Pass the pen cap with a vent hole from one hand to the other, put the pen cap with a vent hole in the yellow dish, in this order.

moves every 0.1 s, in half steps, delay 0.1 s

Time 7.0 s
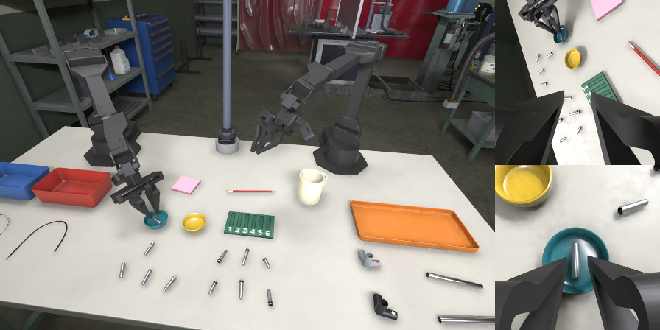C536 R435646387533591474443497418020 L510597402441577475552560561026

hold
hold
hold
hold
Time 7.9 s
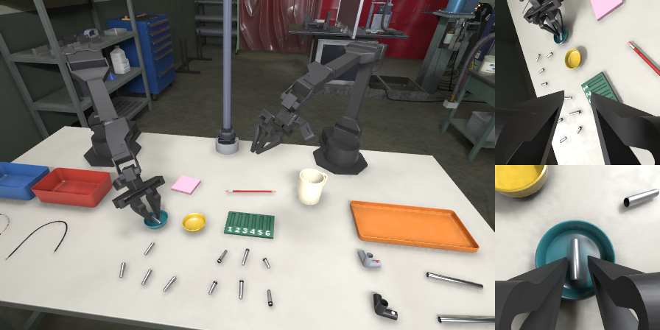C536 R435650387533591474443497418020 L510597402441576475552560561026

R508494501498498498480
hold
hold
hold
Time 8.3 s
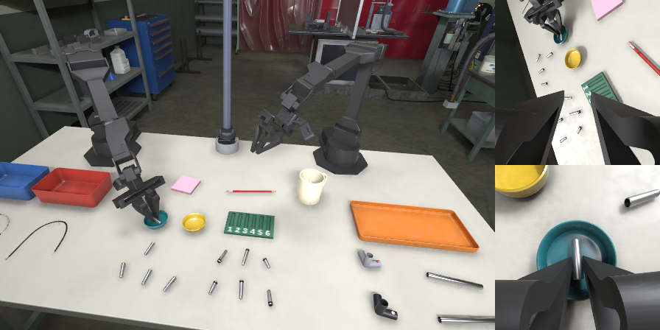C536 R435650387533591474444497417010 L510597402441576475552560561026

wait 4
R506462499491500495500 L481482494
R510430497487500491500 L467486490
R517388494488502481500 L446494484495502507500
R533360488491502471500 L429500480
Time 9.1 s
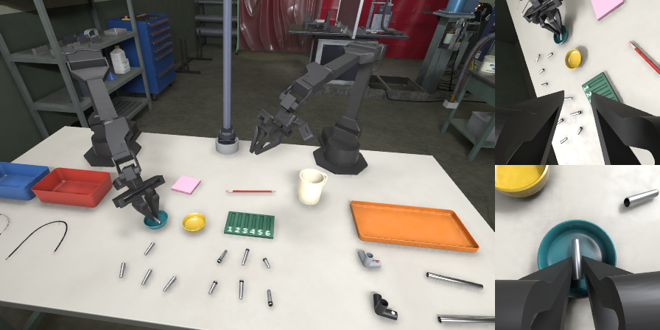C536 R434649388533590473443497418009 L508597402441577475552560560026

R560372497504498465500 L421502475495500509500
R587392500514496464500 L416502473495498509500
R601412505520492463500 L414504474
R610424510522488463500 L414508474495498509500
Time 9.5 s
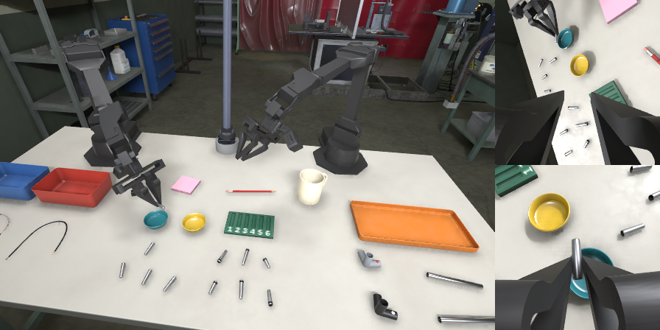C536 R441634388546586476444507418009 L498601398440576475552561560026

R612436513524484463500 L416512473
R610436514524482463500 L423514475
R602436512520482465500 L431516476
R592438514515484470500 L441516479496500504500
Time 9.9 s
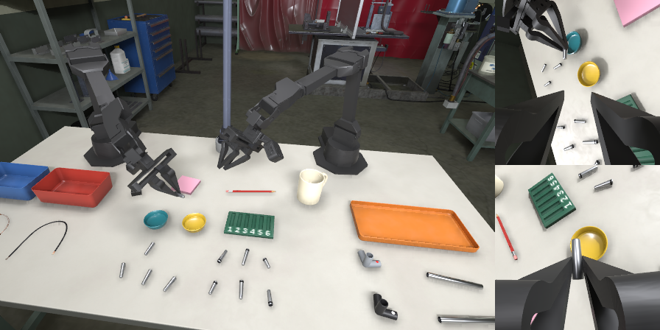C536 R457626391561579492452529417009 L486607394439575474550562560026

R576446511509486475500 L454510483
R560454511504488481500 L464500488
R541464505
hold
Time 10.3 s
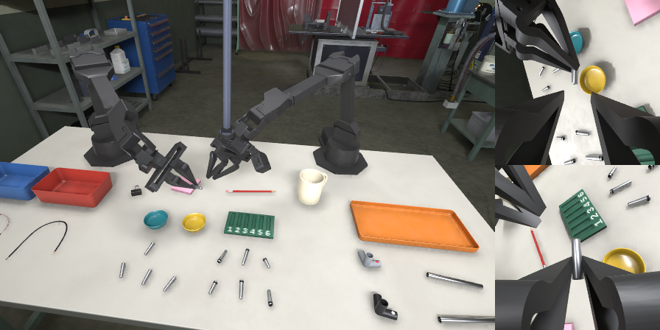C536 R468620393571570504463542417009 L479613392440575474551561560026

hold
hold
L487480495496502504500
L483486496496504502500
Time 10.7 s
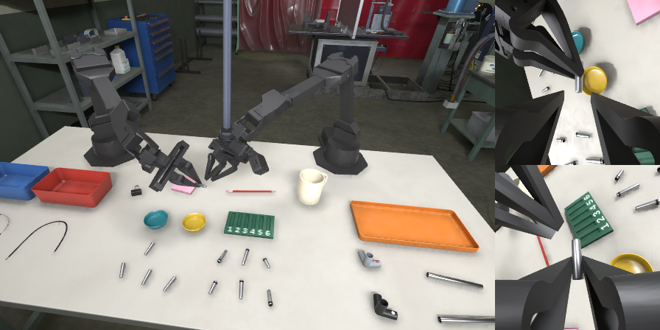C536 R470619393572569505465543417009 L479613392440575474551561560026

L479494494496506500500
L475496493494508501500
L473496495
L473492497494506503500
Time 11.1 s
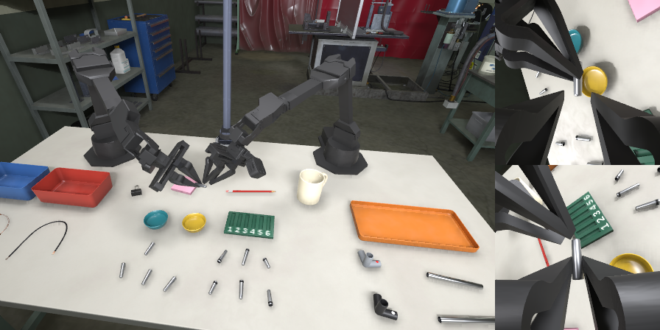C536 R470619393572569505465543417009 L477616391440576475553561559026

L476486499
L480482498
hold
L488476497496502504500
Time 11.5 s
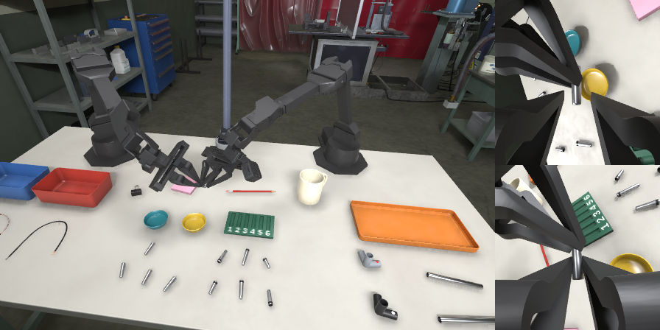C536 R470619393572569505465543417009 L475619391441577476555560558026

hold
hold
L490474499496502504474
hold
hold
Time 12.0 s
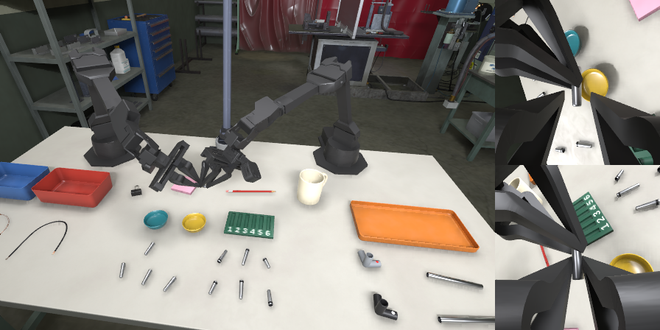C536 R470619393572569505465543417009 L475619390441577476555560558021

hold
hold
hold
hold
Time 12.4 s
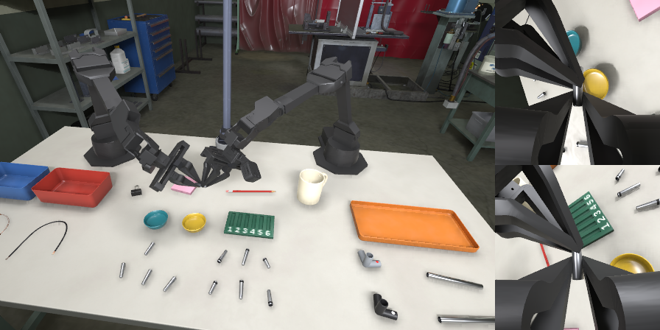C536 R470619394572569506465543417009 L474618390441577476555560558008

hold
R510476497495500494521
hold
hold
R508478497
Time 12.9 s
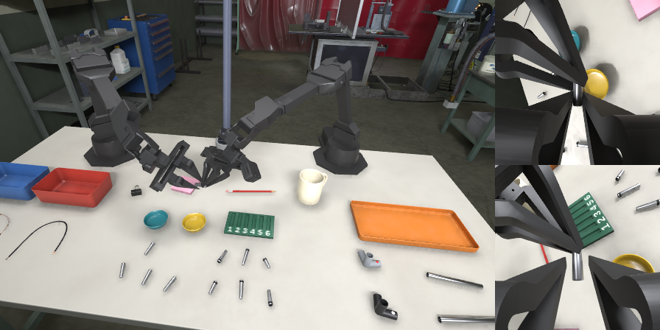C536 R470619394572569505465543417026 L474619390441577476555560558008

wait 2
R496470498
R474456501
R441442509 L489480495499498506500
R403426517493502495500 L488486487505492506500
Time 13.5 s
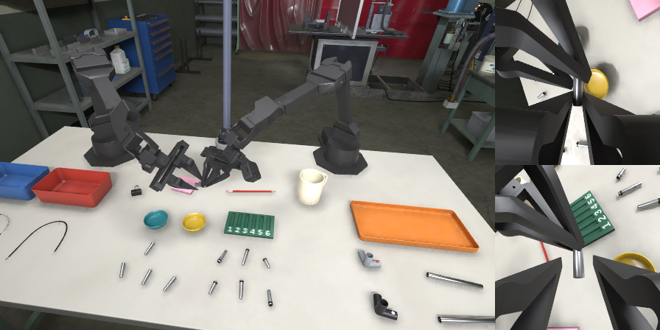C536 R469619395572569507466543417030 L474619390441577476555560558008

R376428526 L484494480515484506500
R365440538 L479500474525478507500
R370452545 L478504470533472506500
R381460548496502496500 L480506468535470506500
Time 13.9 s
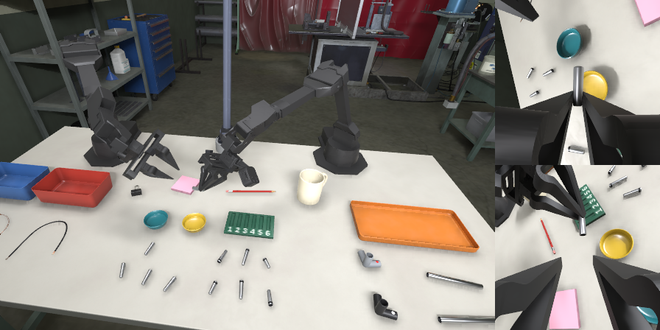C536 R450613399572569505466542416030 L472622389442579480549554568008

R402466541 L480506470537470506500
R429472532 L481504474537470506500
R456476521 L481506476537468504500
L481506478537468504500
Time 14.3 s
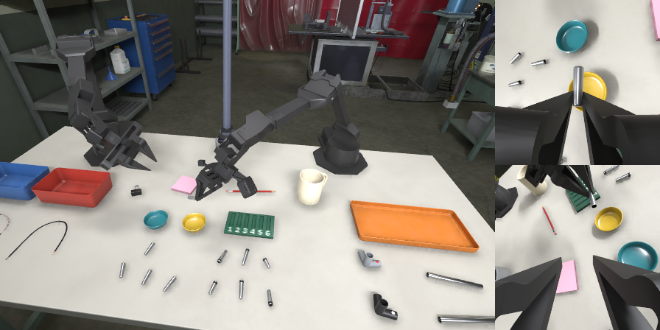C536 R435610405572569505465542416030 L470627386445582488536536586008

R491480505 L482508480536470502500
L484510482536470502500
L486512483534472500500
L490514485530474501500
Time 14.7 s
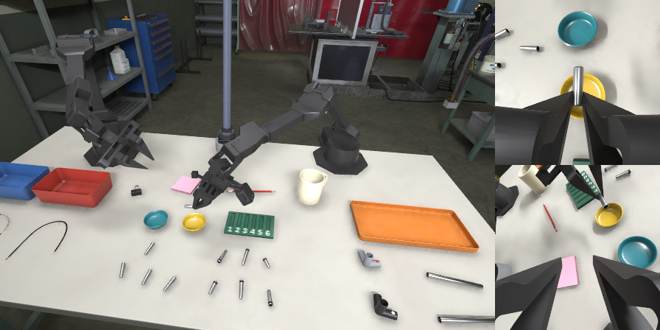C536 R434610406572569505465543416030 L468633384447585498520515597008

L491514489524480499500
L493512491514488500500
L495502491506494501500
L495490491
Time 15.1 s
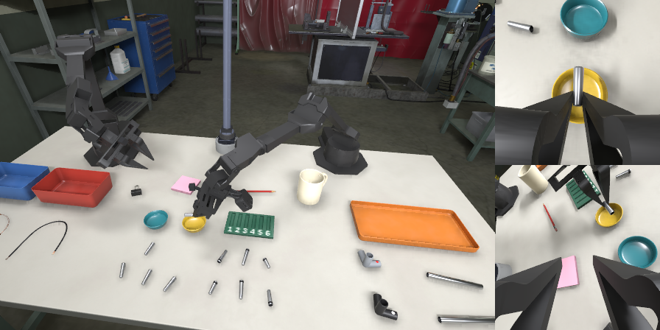C536 R434610406572569505465543416030 L468640383450586504510501599008

hold
hold
hold
L493484495498500504500
L494496501
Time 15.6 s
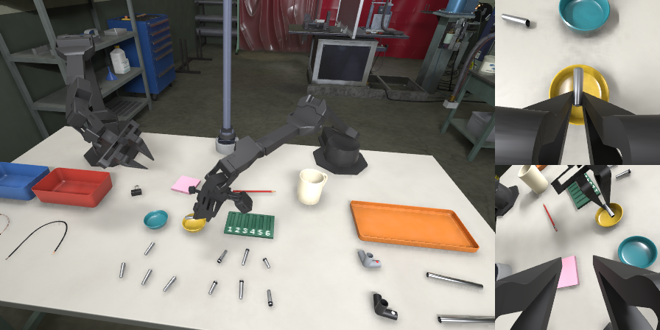C536 R434610406572569505465543416030 L468641383451587505510500599008

L492508503498500502500
L493516505
L493516507
L491512505498502502500
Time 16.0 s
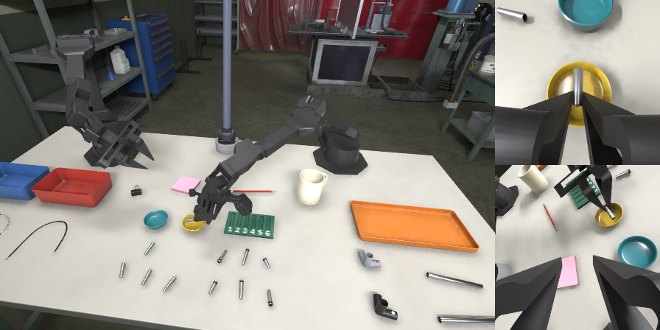C536 R434610406572569505465543416030 L468644383451587505510499600008

hold
L490494501
L490490499498502502500
hold
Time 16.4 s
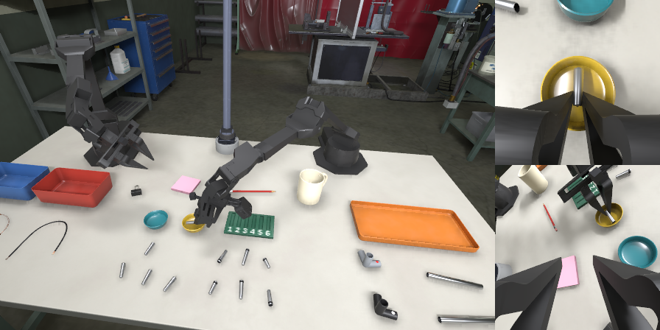C536 R434610406572569505465543416030 L468647384451587505510499600008

hold
hold
hold
L494490501498500502510
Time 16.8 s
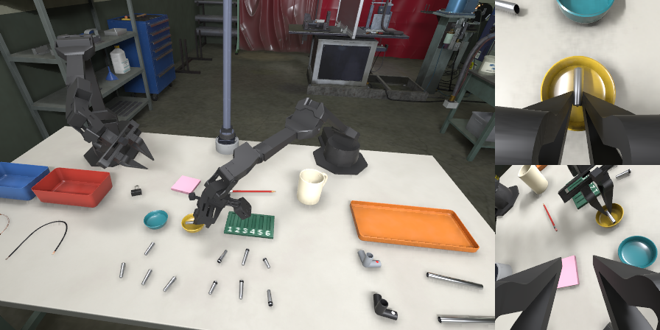C536 R434610406572569505465543416030 L467647384451587506510499599008

L494490501498500502506
hold
hold
L492478501
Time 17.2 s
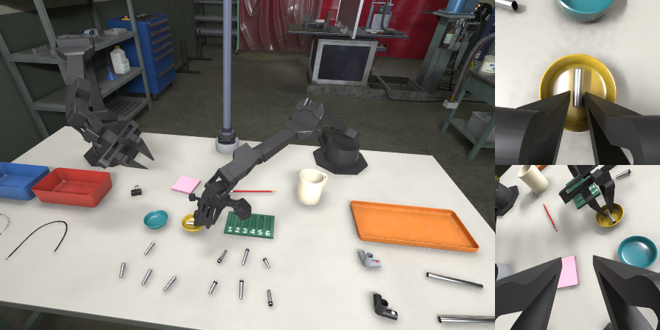C536 R434610406572569505465543416030 L467648384451587506510499599014

L490448499495500507500
R498480498 L488414497493500509500
L498382496496500515500
L510350497496500521500
L531334490495500531500
L556344483496498535526
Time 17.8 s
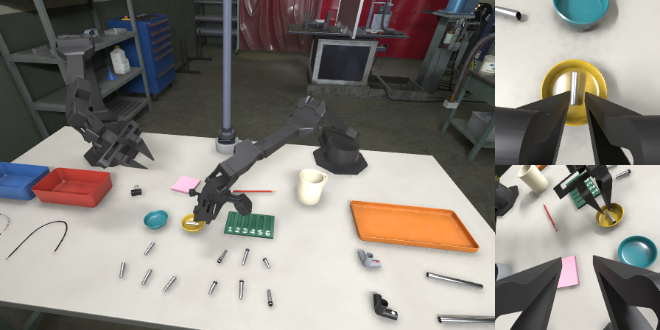C536 R434610406572569505465543417030 L467642385450586507511498599014

L566360478498496536500
L564376481498496534500
L549396486499498526500
L532414494496498521500
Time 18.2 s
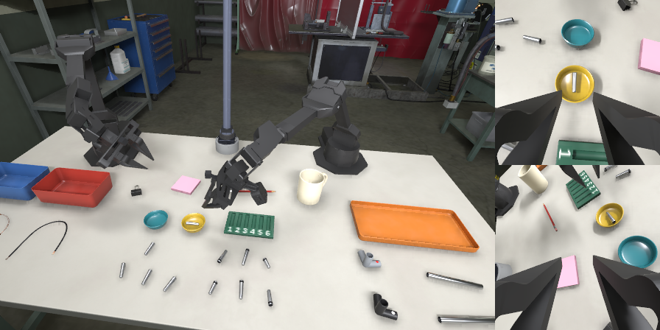C536 R434610406572569505465543417030 L477625383438578508511499599035

L516432498
L506444501
hold
hold
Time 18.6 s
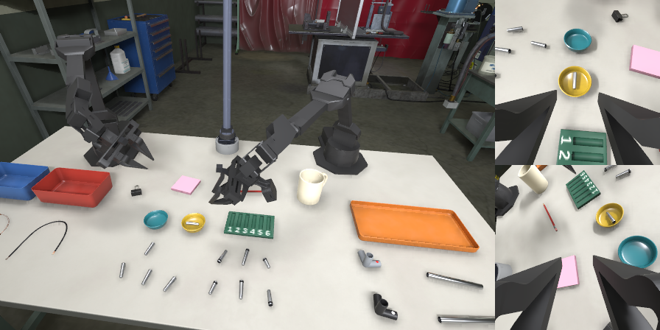C536 R434610406572569505465543417030 L481621383433574508511498599040

hold
hold
hold
hold
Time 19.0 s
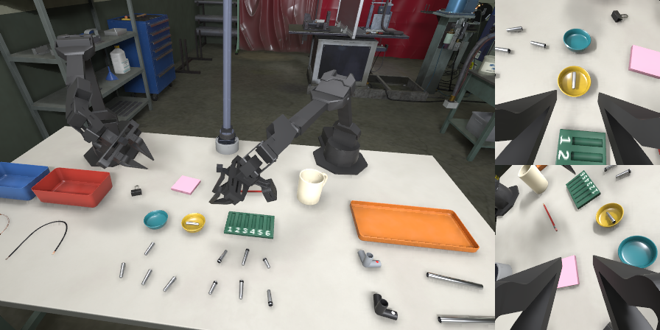C536 R434610406572569505465543417030 L481621383433574508510498599040

hold
hold
hold
hold
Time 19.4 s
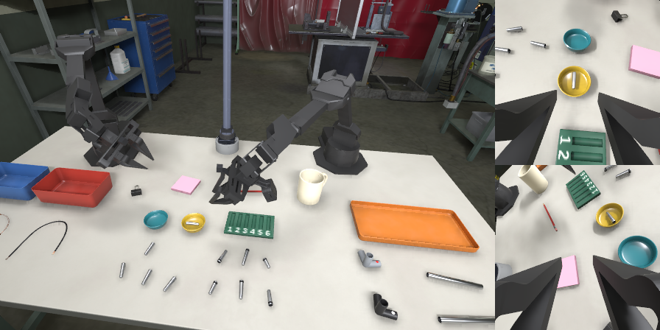C536 R434610406572569505465543417030 L481621383433574508510498599040

done
